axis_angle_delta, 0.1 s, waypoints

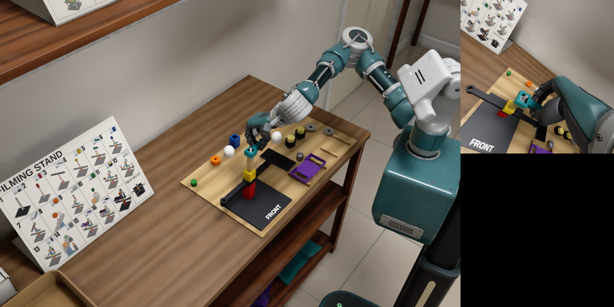R 500 -24 224, 1 1 -100, 98 -20 1, 11, tips 15 33 124, 24 59 124, 6 60 125, -10 43 56, -22 42 51. Base. Camera 53 933 1179, 36 -63 -69, -87 -50 1

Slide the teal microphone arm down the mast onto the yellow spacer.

position: 0.1 0.0 -3.7; rotation: -0.67 0.39 0.63 0.2; gripper: 0.0; thumb: 0.2 1.6 -0.5; index: -0.1 -0.7 -0.2; middle: 0.0 -0.7 -0.4; ring: 0.0 0.0 0.0; little: 0.0 0.0 0.0
base: 0.0 0.0 0.0
